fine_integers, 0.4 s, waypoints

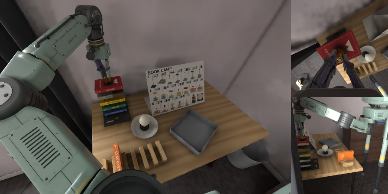R 781 -2 299, 0 0 -100, -50 -87 0, 16. Base. Head -20 44. Camera 234 -27 623, 68 -24 -70, -33 -94 0
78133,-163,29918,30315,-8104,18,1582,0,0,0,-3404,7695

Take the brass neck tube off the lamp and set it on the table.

76619,-1289,34313,30314,-8115,24,1141,-50,31,0,-3403,7683
